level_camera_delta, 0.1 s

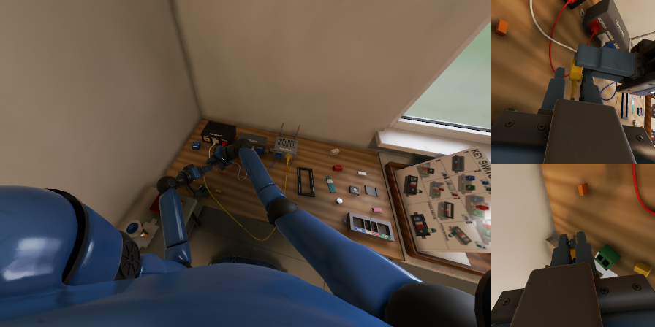R -179 668 493, -76 64 11, 64 77 -9, 12. L -191 676 460, 49 51 70, 77 -64 -7, 25. Base. Camera 789, 0 81 59, 100 0 0

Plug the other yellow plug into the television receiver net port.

R500500500500500500488 L500500500500500500475 B500500500
